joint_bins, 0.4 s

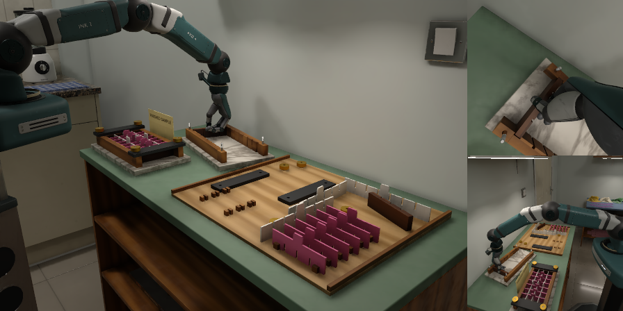R joints 11 71 51 59 23, 679 -87 870, -52 34 -79, 65 -44 -62, 0, tips 44 59 113, 19 42 117, 5 40 110. Torso joints 703. Base. Camera -439 -881 1254, 80 50 -33, 52 -85 -1

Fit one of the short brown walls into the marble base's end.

128 129 127 128 128 0 133 122 130 128 129 129 128 128 128 128 128 128 128
